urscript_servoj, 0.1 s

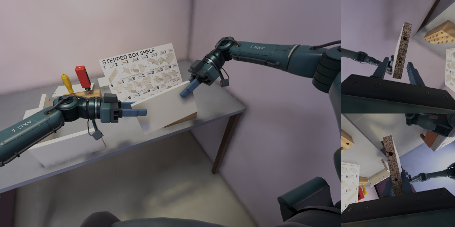R joints 94 53 -105 69 -26 80 106, 515 -239 264, -13 82 -56, -96 5 29, 18. L joints 68 21 -79 71 -34 48 114, 514 -91 238, -11 -97 -23, 95 -4 -30, 50. Torso joints 404. Base. Head -22 42. Camera 107 -31 579, 69 -28 -67, -37 -93 0
servoj([1.6482, 0.9298, -1.8349, 1.2048, -0.4623, 1.3940, 1.8438]) # right
rq_move(214) # right
servoj([1.1927, 0.3698, -1.3831, 1.2423, -0.5901, 0.8409, 1.9886]) # left
rq_move(139) # left
set_torso([0.404])
set_base([0.000, 0.000, 0.0000])
set_head([-0.3823, 0.7330])

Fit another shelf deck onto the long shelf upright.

servoj([1.6460, 0.9310, -1.8327, 1.2037, -0.4567, 1.3961, 1.8414]) # right
rq_move(255) # right
servoj([1.1926, 0.3704, -1.3829, 1.2431, -0.5900, 0.8409, 1.9884]) # left
rq_move(232) # left
